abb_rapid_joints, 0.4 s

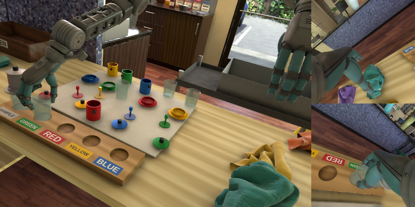R joints 33 21 -20 48 13 -43 25, 673 -386 81, 0 -1 -100, 96 -29 0, 48, tips 15 14 124, 24 77 126, 6 78 126, -10 42 56. L joints 61 50 -69 104 41 -70 56, 596 207 323, 0 0 -100, -100 0 0, 96, tips 15 12 123, 21 -106 124, 4 -106 125, -13 -107 122. Torso joints 548. Camera 1085 153 471, -81 -32 -49, -44 88 15
T_ROB_R: MoveAbsJ [33.1,20.9,-20.3,48.1,12.9,-42.7,25.5], vmax, fine, tool0;
T_ROB_R: g_MoveTo 48.3;
T_ROB_R: Set_thumb [15.0,14.5,124.4];
T_ROB_R: Set_index [23.7,77.5,125.5];
T_ROB_R: Set_middle [5.7,78.0,125.6];
T_ROB_R: Set_ring [-10.0,42.1,55.8];
T_ROB_L: MoveAbsJ [60.5,49.5,-69.4,104.3,41.4,-69.5,56.0], vmax, fine, tool0;
T_ROB_L: g_MoveTo 96.0;
T_ROB_L: Set_thumb [15.1,12.0,123.1];
T_ROB_L: Set_index [21.1,-105.7,124.2];
T_ROB_L: Set_middle [4.0,-106.2,125.3];
T_ROB_L: Set_ring [-12.5,-106.9,121.6];
Set_torso [547.6];

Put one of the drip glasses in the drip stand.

T_ROB_R: MoveAbsJ [33.3,20.8,-20.3,47.5,12.9,-42.3,25.4], vmax, fine, tool0;
T_ROB_R: g_MoveTo 47.2;
T_ROB_R: Set_thumb [15.0,13.2,124.4];
T_ROB_R: Set_index [23.8,78.4,125.5];
T_ROB_R: Set_middle [5.8,79.0,125.5];
T_ROB_R: Set_ring [-10.0,41.3,55.8];
